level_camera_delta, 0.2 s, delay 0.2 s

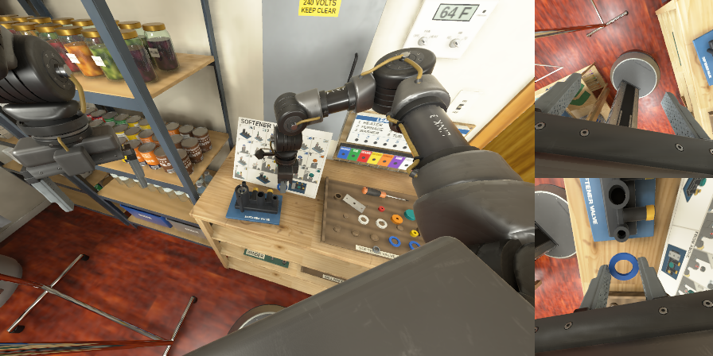R 57 510 423, 0 100 -1, 2 1 100, 38. L -316 280 216, -7 99 -13, 82 13 56, 110. Head -20 48. Camera 1524, 0 74 67, 100 0 0

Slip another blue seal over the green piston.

R411499513500510500495 L501500500
